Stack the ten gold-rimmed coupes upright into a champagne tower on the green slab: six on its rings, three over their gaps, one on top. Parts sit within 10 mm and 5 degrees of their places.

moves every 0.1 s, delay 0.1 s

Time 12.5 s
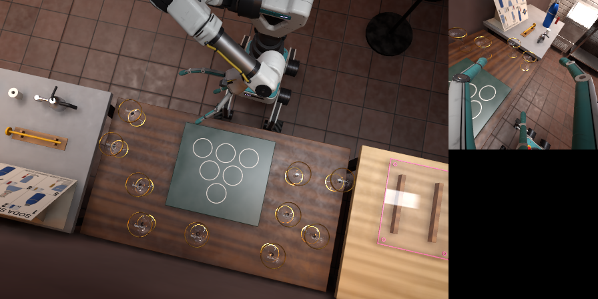C580 R475804350423563491501515599175t500404700i583548700m417548700e464711391

R501499501
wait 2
R502500500e500498497
Re502496496
Re503494495
Re503493495
R501500501e503491494
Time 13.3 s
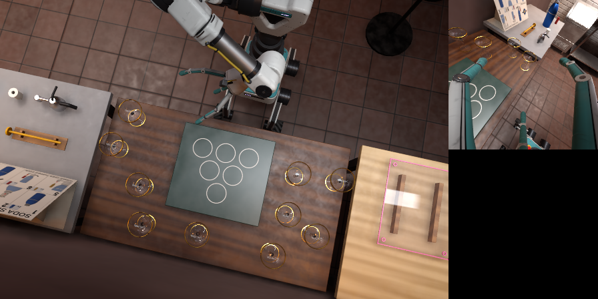C580 R475804350423563491501515599175t500404700i583548700m417548700e465710391

Re504489494
Re505488492
Re506487492
Re506487490
Re507486490
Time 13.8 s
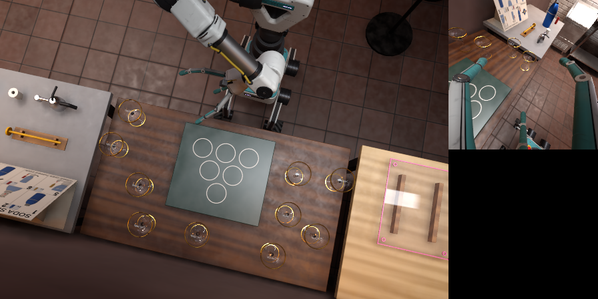C580 R475804350423563491501515599175t500404700i583548700m417548700e467705388

Re507486489
Re507486488
Re507486488
Re507486488
Re507487488
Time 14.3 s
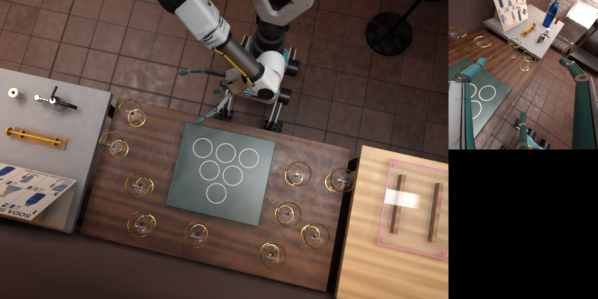C580 R475804350423563491501515599175t500404700i583548700m417548700e471699384

Re507488488
Re506489488
Re506489488
Re506489488
Re506490487
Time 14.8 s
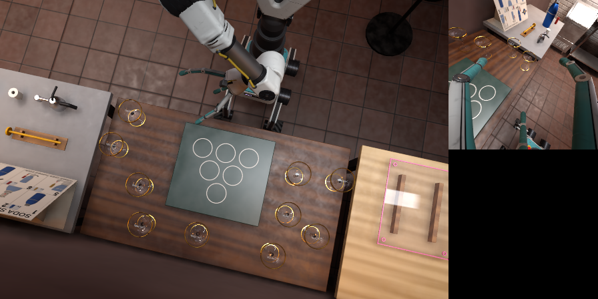C580 R475804350423563491501515599175t500404700i583548700m417548700e474694379

Re506490487
Re506490487
Re506490487
R501498501e506491488
Re505493489
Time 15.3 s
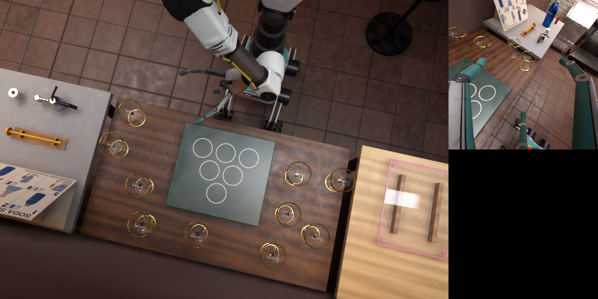C580 R475804350423563491501515599175t500404700i583548700m417548700e478689374

Re503495491
hold
Re502497495
R502498501
hold
